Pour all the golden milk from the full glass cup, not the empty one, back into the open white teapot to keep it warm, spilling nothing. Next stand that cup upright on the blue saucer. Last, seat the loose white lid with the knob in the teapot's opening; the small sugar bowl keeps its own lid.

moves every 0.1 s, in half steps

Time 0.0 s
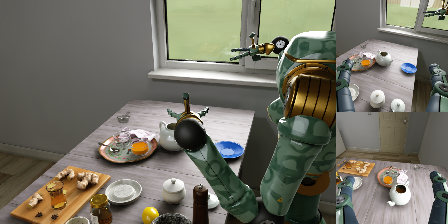C525 R555582543405522524522491597083t500451596i500549597e614624501 L505590436503513599600498497083t500550596i500451597e543632380

R502498497 L502498497
Rt500498499i500502499
Rt500491495i500509495
Rt500483489i500517489 L501500498
Rt500480485i500521485
Rt500484487i500517486
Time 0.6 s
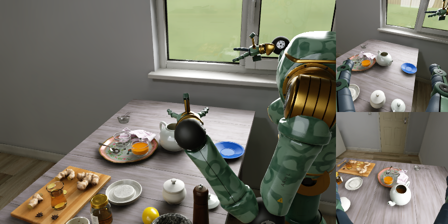C525 R555582543405522524522491597083t500432585i500566586e614624501 L505590436503513599600498497083t500550596i500451597e543632380

Ri500510491
hold
hold
R498500499i500500501
R488502500500502500500t500512510i500488510 L500494496
R473506502499504497500t500512510i500488509 L498490492
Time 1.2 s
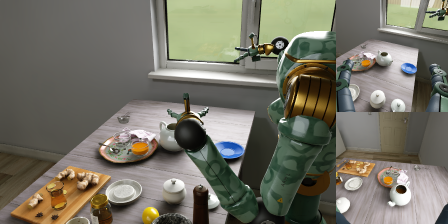C525 R554582543405522524522491597083t500427579i500572581e613624501 L505590436503513599600498497083t500550596i500451597e543631380

R449514504496508495500 L493486484
R426520506494512494500 L489482479
R413522508492514493500 L487480478
R408524509494514491500t500501500i500499501 L487478478
R406526508494514491500 L488478477
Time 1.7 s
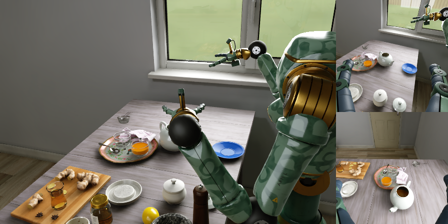C525 R533588546410530533533494594083t500439589i500560589e604623506 L501585431503513599600498497083t500550596i500451597e537629378

R406526508494514491500 L488478477
R406526508494514491500 L488478477
R406526508494516491500 L488478477
R406526508492516493500 L487478478
R406526508492514493500 L487478478
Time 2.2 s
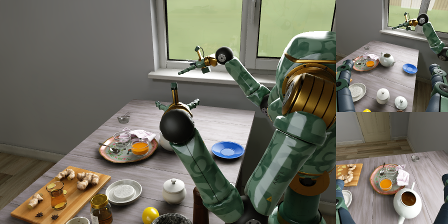C525 R506596549418539543546498589083t500441591i500559591e583621509 L497579425503513599600498497083t500550596i500451597e531625375

R406526508494514491500 L490478478
R408526509494514491500 L490478478
R407524511494514491500 L489478479
R407524511494514491500 L491480480
R412524510492514493500 L493484484
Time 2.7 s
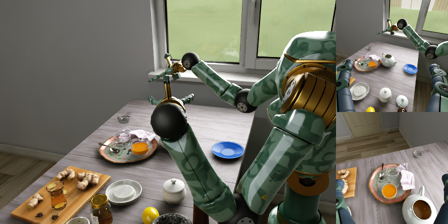C525 R479604553428548550557499582083t500441591i500559591e560614505 L494574420503513599600498497083t500550596i500451597e526621372

R422524509494514494500 L496490491
R443518505496510495500
R466510503498506496500
R487504502 L504498500
R500500500
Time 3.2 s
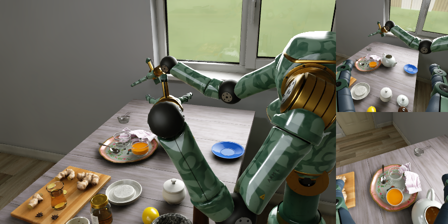C525 R465608554435553554564499577083t500441591i500559591e547604502 L493572419503513599600498497083t500550596i500451597e525620371

hold
R503498499
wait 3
R505498499 L505498499
R507496500
hold
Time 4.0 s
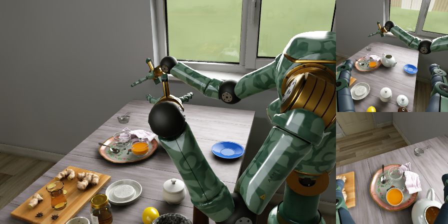C525 R465608554435553554564500577083t500441591i500559591e547604502 L493572419503513599600498497083t500550596i500451597e525620371

hold
L503498499
hold
R503500499 L503500499
R503508499e497506498 L503506499e498508499
R503516499e494516494 L503516499e498516492
R503524499e491526492 L503524499e498522487
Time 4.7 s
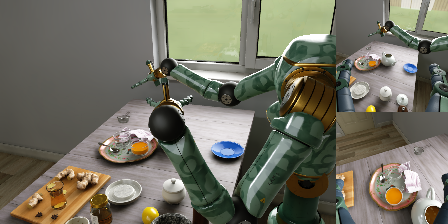C525 R465611555435553554564499577083t500441591i500559591e547606502 L493575419503513599600498497083t500550596i500451597e525622370

R503530499e491534492 L503532499e499530486
R503540499e492540493 L503540499e501536487
R503546499e494542491 L503546499e505540489
R503548499e494542491 L503548499e505542491
R504544498e494542494 L503544499e502540492
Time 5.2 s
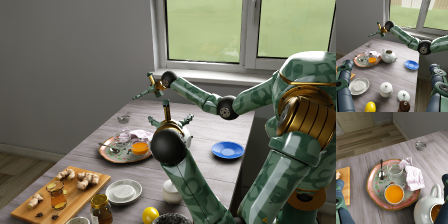C525 R465623554435553554564500577083t500441591i500559591e545618499 L493588418503513599600498497083t500550596i500451597e527632366

R504540500e493540496 L502540501e499538495
R503538499e493538496 L502538501e499538495
R503534499e492538498 L503536499e496536495
R503536499e494540499 L503538499e498538496
R503536499e494540499 L503538499e496538495
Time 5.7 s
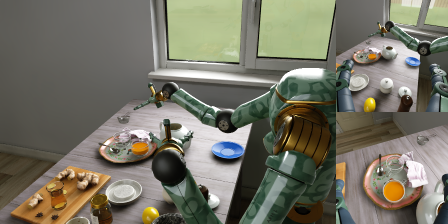C525 R465635554435553554564500577083t500441591i500559591e544630498 L493599419503513599600498497083t500550596i500451597e527643365

R503538499e492540498 L504538500e498538496
R503538499e492540498 L504538500e498538496
R503540499e494540499 L503540499e498538496
R503538499e494540499 L502538501e498538496
R503536499e492538498 L502536501e495536497
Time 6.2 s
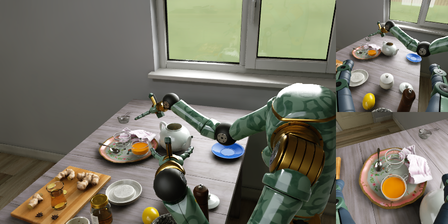C525 R465646554435553554564500577083t500441591i500559591e543642497 L493610419503513599600498497083t500550596i500451597e527654363

R503534499e492538498 L503534499e495536497
R503538499e492540498 L503538499e497538498
R503538499e492540498 L503538499e497538498
R504538500e494540499 L503538499e497538498
R504538500e494540499 L503538499e497538498
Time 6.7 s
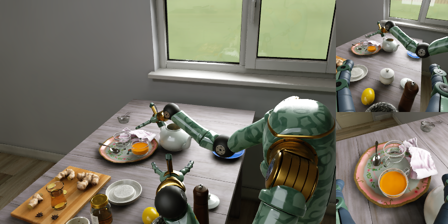C525 R465657554435553554564500577083t500441591i500559591e542654496 L493621419503513599600498497083t500550596i500451597e527665362

R503538499e492540498 L503536499e495538497
R500534500e492540498 L502536501e493536496
R502534501e492540498 L502536501e495538497
R504538500e493542496 L504538500e498540496
R503538499e491542495 L504538500e498540496
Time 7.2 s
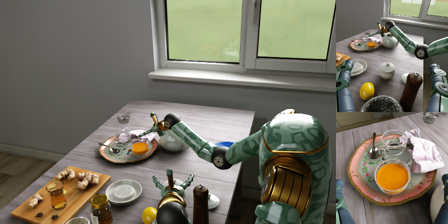C525 R465668554435553554564500577083t500441591i500559591e541667495 L493632419503513599600498497083t500550596i500451597e526676361

R503536499e490542497 L503538499e495538497
R503532499e489540495 L503534499e493538496
R503526499e488538497 L503526499e489534495
R503518499e489528495 L503518499e489524495
Re491512495 L503510499e495512497
